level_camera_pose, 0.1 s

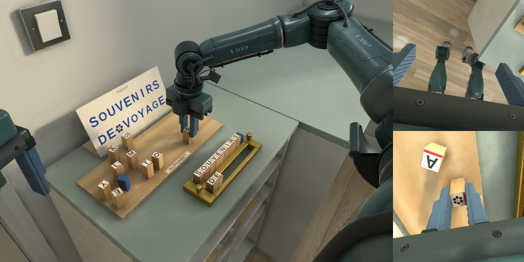R -7 509 585, 1 100 -1, 81 -1 -59, 19. L -200 275 158, 0 100 0, 39 0 92, 110. Base. Camera 558, 2 66 75, 100 -3 0
R498627396501600499581499441019 L450569289500600500539500592110 B500500500

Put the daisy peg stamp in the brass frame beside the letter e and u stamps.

R498626396501600499581499442015
